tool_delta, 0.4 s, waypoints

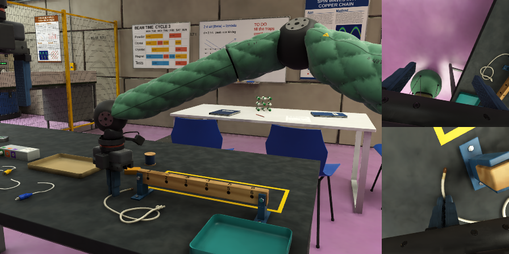R -208 340 814, 0 100 0, 81 0 -59, 3. L -301 57 472, 0 100 0, 35 0 94, 110. Camera 1202, 0 19 98, 100 -1 0

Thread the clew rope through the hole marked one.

R480504477501507481497 L500500500
